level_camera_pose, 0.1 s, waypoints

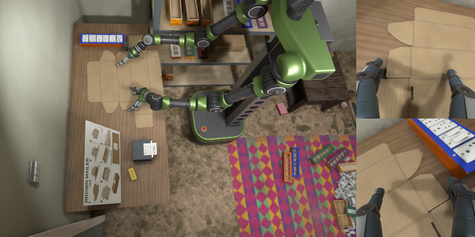R -177 1537 945, -66 74 12, 30 11 95, 126, tips 0 -75 146, 12 74 147, -12 74 147. L -100 1536 640, -68 73 5, -4 -10 99, 126, tips 0 75 145, 12 -74 147, -12 -74 147. Base. Camera 2367, 13 94 32, 99 -13 0
R456884486434574512530511595126t500500500i500500500m500500500 L475884410432573505496490599126t500500500i500500500m500500500 B500500500

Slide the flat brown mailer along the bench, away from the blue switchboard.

R458885483433573512528510595126 L478885410
